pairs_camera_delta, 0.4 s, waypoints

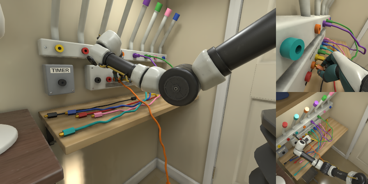R -102 -63 678, -34 74 58, 74 -17 65, 0, tips 18 41 123, 15 65 127, 7 46 63, -10 44 56, -22 42 51. Base. Camera 979, 3 -98 -20

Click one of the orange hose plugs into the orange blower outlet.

position x=-3 y=+0 z=+0 rotation rx=+0.5 ry=-0.4 rz=+0.3 thumb thumb_x=+4 thumb_y=+21 thumb_z=-10 index index_x=+5 index_y=-26 index_z=-10 middle middle_x=+0 middle_y=+0 middle_z=+0 ring ring_x=+0 ring_y=-1 ring_z=+1 little little_x=+0 little_y=+0 little_z=+0 | base forward=+0 left=+0 turn_left=+0.0
